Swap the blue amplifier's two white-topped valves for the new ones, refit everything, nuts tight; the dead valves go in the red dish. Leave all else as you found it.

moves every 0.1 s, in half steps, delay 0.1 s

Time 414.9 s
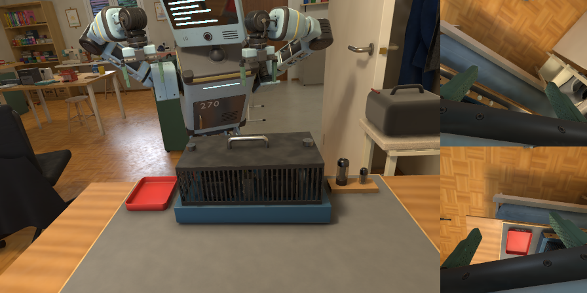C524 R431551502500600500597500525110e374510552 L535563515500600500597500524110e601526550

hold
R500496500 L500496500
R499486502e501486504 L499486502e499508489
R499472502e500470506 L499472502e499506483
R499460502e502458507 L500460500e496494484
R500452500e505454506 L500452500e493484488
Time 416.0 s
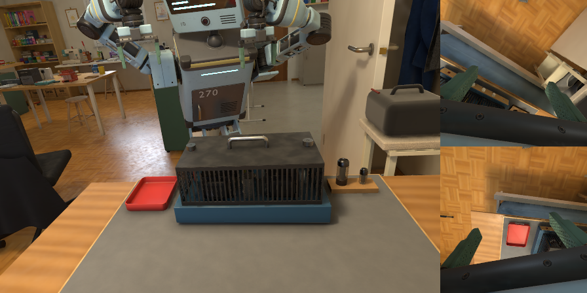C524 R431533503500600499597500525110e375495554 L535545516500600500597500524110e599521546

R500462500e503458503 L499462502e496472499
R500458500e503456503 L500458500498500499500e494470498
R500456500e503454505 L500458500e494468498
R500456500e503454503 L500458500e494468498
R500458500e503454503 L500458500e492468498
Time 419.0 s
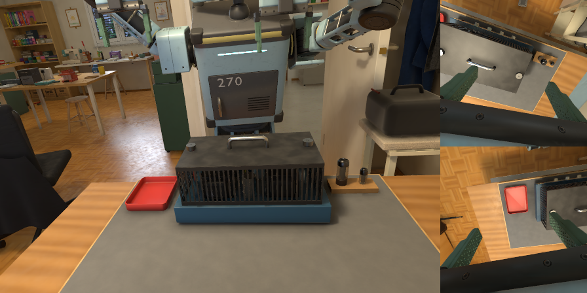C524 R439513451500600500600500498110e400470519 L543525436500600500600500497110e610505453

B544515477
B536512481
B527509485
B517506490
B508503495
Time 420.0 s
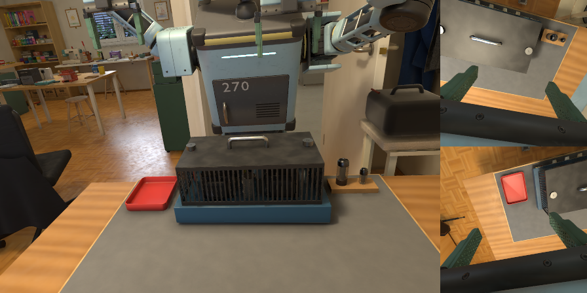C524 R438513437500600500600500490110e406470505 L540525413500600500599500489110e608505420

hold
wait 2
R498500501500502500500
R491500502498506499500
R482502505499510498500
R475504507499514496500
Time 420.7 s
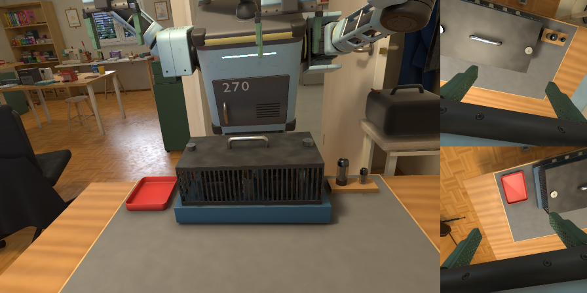C524 R437513437500600500599500488110e405471506 L540525413500600500599500489110e608505420

R468504511497520495500
R461506513495524494500
R456512514496528493500
R454516516498532491500e475530534
R451520517498534491500e475536536
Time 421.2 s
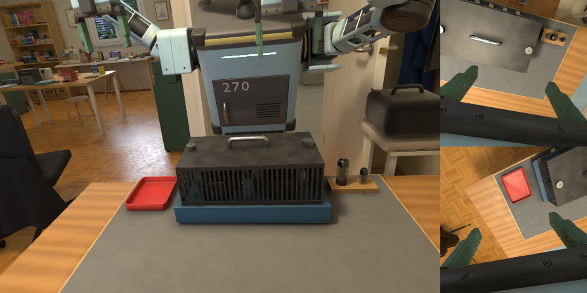C524 R428515440505600496595494470110e399477512 L540525413500600500599500489110e609505420

R451526519497536489500e468546537
R453534519498536485500
R458540517501536484500
R463548514503538482500
R472552509505536483500e469572514
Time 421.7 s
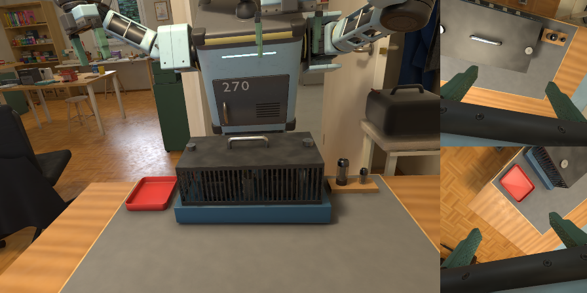C524 R416523445516598492578482440110e391490521 L540525413500600500599500489110e609505420

R482558505508534481500e469578506
R492562498508532481500e472580496
R505564491509530482500e475582486
R517562484511526482500e479582473
R529562479513522483500e483576464
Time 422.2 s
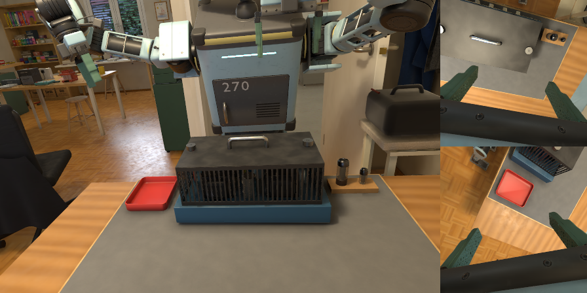C524 R412538445530595490552475418110e383511522 L540525413500600500599500489110e609505420

R541558474515518486500e485574452
R553550470514514489500e492568441
R562546466514512494500e497558432
R566540467513510498500e502544428
R570532466512506501500e508534423
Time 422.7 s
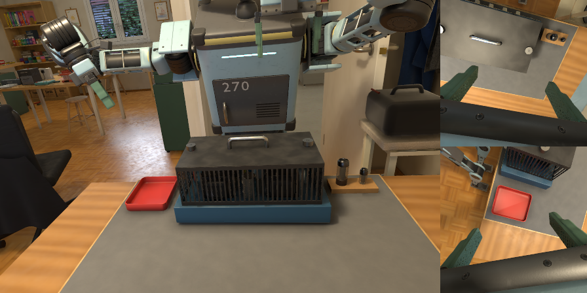C524 R424553438540592497535481408110e380530508 L540525413500600500599500489110e609504420

R576526468512506503500e515528415
R575516470510504507500e518514418
R572516475509504511500e521504421
R569512478506504514500e525494422
R564508481504502516500e528486427
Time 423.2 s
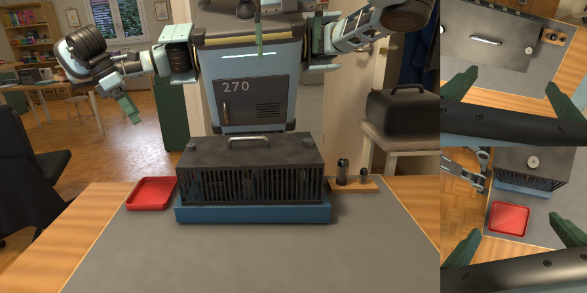C524 R443560429535594504531493405110e384536487 L540525413500600500599500489110e608505420

R559504484501502517500e528480433
R553504489499504518500e528476441
R545502490498504520500e528472446
R538500490497504518500e529470452
R533500493497504518500e526468460
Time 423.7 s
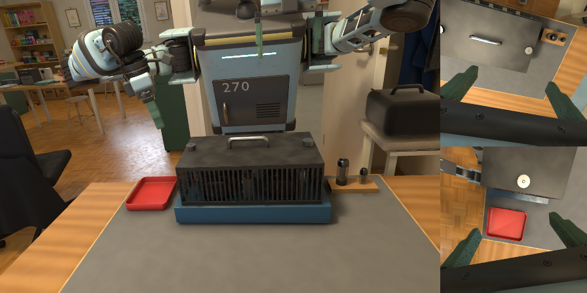C524 R458561425518598505529500404110e391531469 L540525413500600500599500489110e608505420

R526500495495502515500e524470467
R522500496496502513500e523476471
R516500496497504512500e522480475
R512498495497502512500e516480482
R509500498498502508500e512486487
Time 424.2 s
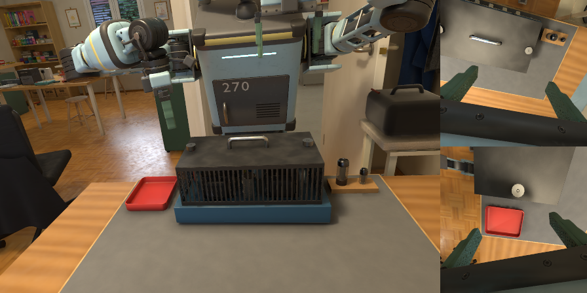C524 R465561424504600502525500403110e397523460 L540525413500600500599500489110e608505420

R504500499497502503500e508490494
R502502501499500502500
hold
hold
R502502499500500500460 L500502500500504500460
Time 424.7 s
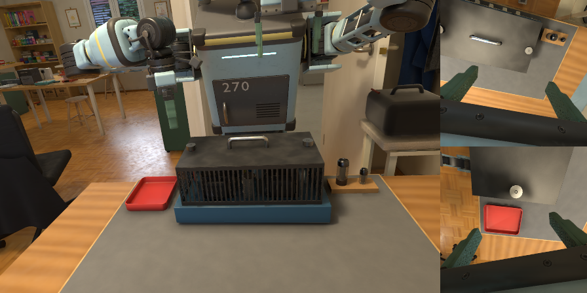C524 R466561423500600500525500403110e399521458 L540525413500600500599500489110e608505420

R511514499500504500460 L502508501500520500460e511494505
R523530499500506500460 L506518500500544500460e521482513
R537546496500508500460 L511530499500572500463e530472519
R545554496500510500471 L513538500500594500500e533466524
R538548497498508499500 L515544500500602500500e531490515
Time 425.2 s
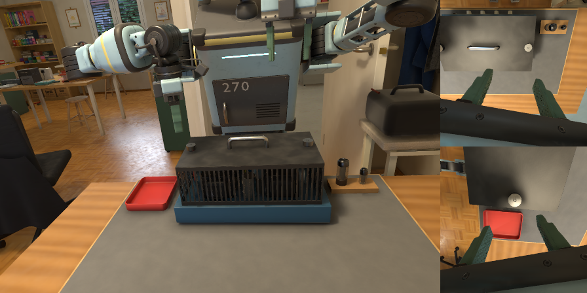C524 R471567423500600500521500402064e402523455 L541529413500600500591500459059e612502422

R528534498498506499500 L513544500499606502500e523522500
R515518498 L513546500500608500500e517542491
L513546500500612500500e515546490
L513548500500616500500
L515550500500616500500
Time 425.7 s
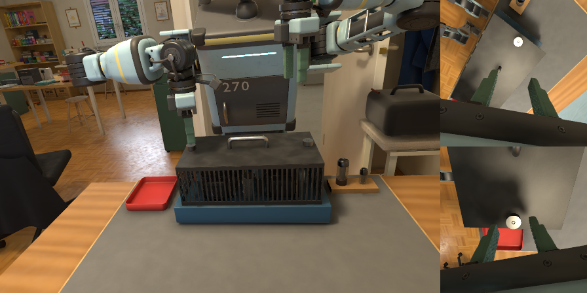C524 R477575422500600500516500401050e406527450 L545541413500600500516500401051e618506423

L515546500500614500500
L514548502500614500500e517542499
L514548502500614500500e518538501
L515548500500616500500e516538503
L515546500500614500500
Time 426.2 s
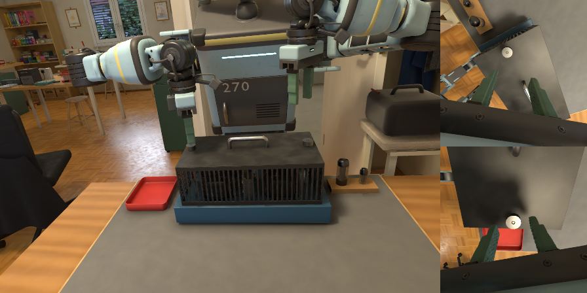C524 R477575422500600499516499401050e406527450 L549554413500600500421500438051e623519422

L515546500500614500500
L514550502500616500500
L512546501500616500500e515528506
L515546500500612500500e522504511
L515544500500606500500e522502511
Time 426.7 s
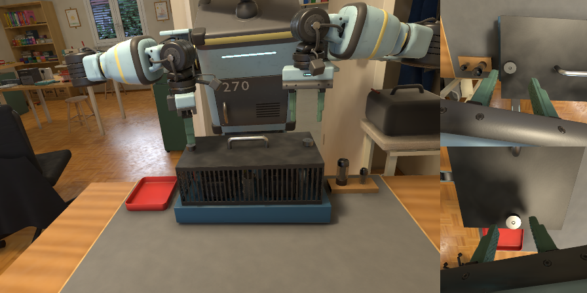C524 R477575422500600500516500401050e406526451 L552565413500600500404500529051e626530423

L510532501500584500500
L506524500500558500500
L502512499499532502500
L502504501
L500500500500502500500
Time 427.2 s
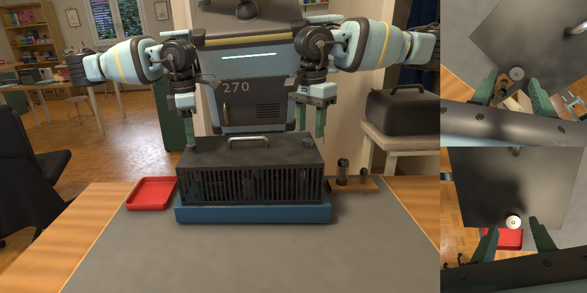C524 R477575422500600499516499401050e406527450 L555575413500600500452500588051e630532425

hold
R500502500500500500484 L500502500500500500484
R498512499 L497512503
R498526501 L494526507
R496532501502502501500 L494534505500502500500
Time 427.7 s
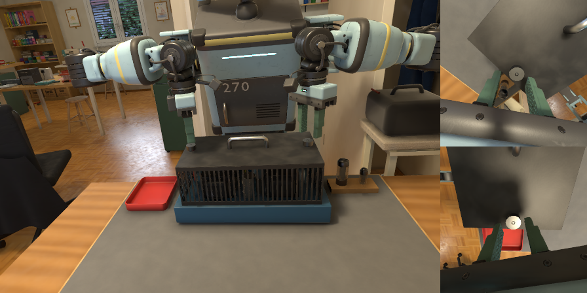C524 R477576422500600499516499401034e405527450 L554576414500600500453500588034e630532425

R496530499 L498532501
R496520499 L500522500
hold
hold
hold
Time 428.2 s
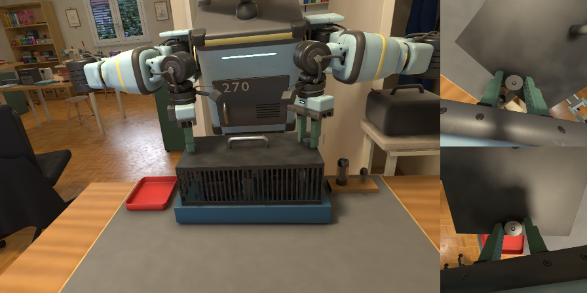C524 R476582422500600500515500401034e405530451 L554582414500600500454500589035e630536425

R500500500500452500466 L500500500501452498466
R500500500500406500500e499498502 L500500500500406500500e498496499
R500500500500386500500 L501500498498386499500
R500500500500386500500 L501500498498386499500
R500500500500384500500e500500500 L501500498500384500500e500500500
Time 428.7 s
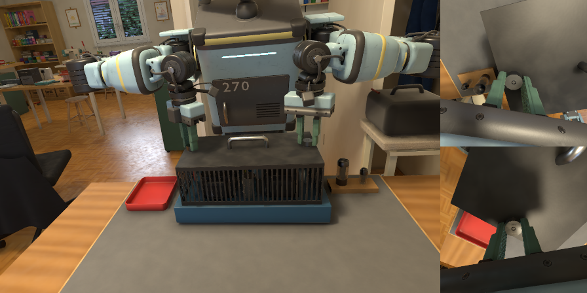C524 R476582422500600500572500431024e405530451 L554582415500600500410500543026e630535425

R500500500500382500500 L501500498500382500500
R500500500500382500500 L501500498498382499500
R500500500500384500500e498500501 L501500498498384499500
R499500502500386500500 L501500498498384499500
R499500502500386500500 L501500498500384500500e500496500
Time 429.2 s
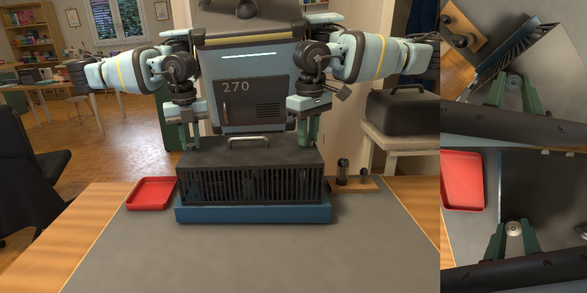C524 R477582422500600500595500530024e405531451 L554582415499600500419500441026e630536425

R500500500500384500500 L501500498500384500500
R500500500500384500500e498498501 L501500498501384498500
R498500499500384500500 L501500498501384498500
R498500499500384500500 L501500498500386500500
R498500499500384500500 L501500498500384500500e500496500
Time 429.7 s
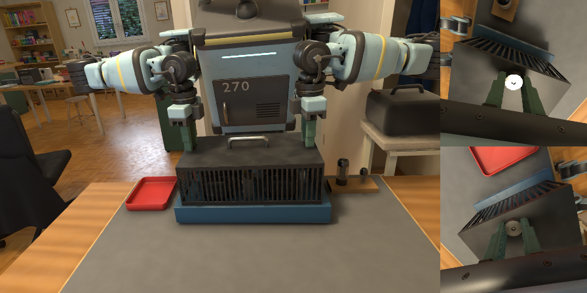C524 R477581422500600500520500598024e405531451 L554582414500600500513500401026e629536425

R498500499500384500500 L502500499500384500500
R498500499500384500500e498496501 L502500499500384500500
R498500499500386500500 L501500498500384500500
R498500499500384500500 L501500498501382498500
R498500499500384500500 L500500500500384500500e500496500
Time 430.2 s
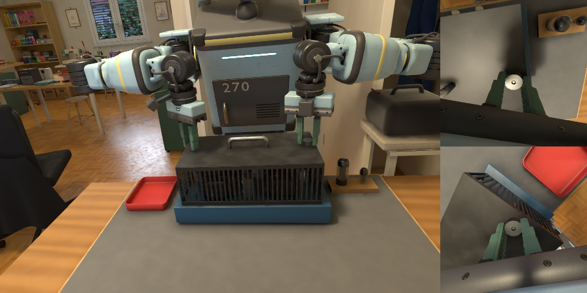C524 R477581422500600500424500564024e405531451 L554582414500600500593500464026e630537425

R499500498500384500500 L500500500498386499500
R499500498500386500500e500498500 L500500500498386499500
R499500498500384500500 L500500500500384500500
R501500498500384500500 L500500500500384500500
R501500498500388500500e500498500 L500500500500388500500e500498500
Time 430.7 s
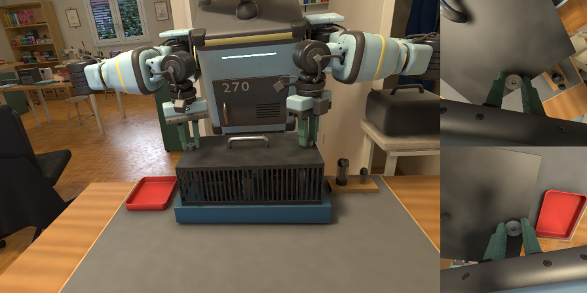C524 R476581422500600500407500464024e405532451 L554582414500600500577500564026e629537425

R501500498500424500500 L500500500500424500500
R501500498500468500500 L500500500500468500500
hold
hold
R501500498500510500510 L500500500500510500510
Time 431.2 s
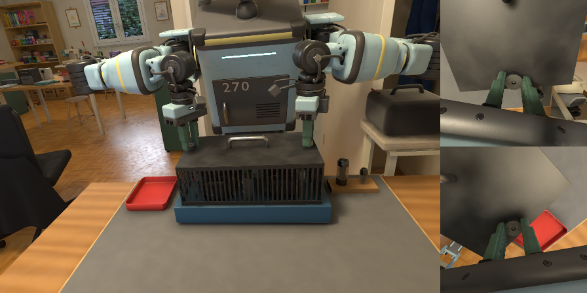C524 R476581422500600500432500426024e405532451 L554582414500600500541500591026e629536425

R501500498500526500500 L500500500500524500508
R500500500500562500500 L500500500500562500500
R500500500500598500500e500498500 L500500500500598500500
R499500502500616500500 L500500500500616500500
R500500500500620500500 L501500498500618500500e500494500
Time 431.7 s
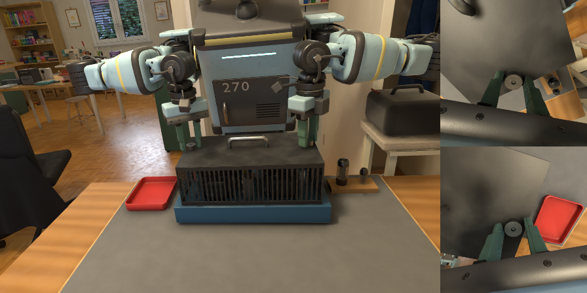C524 R476581422500600500404500472034e405532451 L554582414500600500582500557034e629537425

R500500500500620500500 L501500498500620500500
R500500500500620500500e500494500 L500500500500620500500
R500500500500620500500 L500500500501620498500
R500500500500620500500 L500500500501620498500
R500502500502618501500e502498499 L500500500502618501500
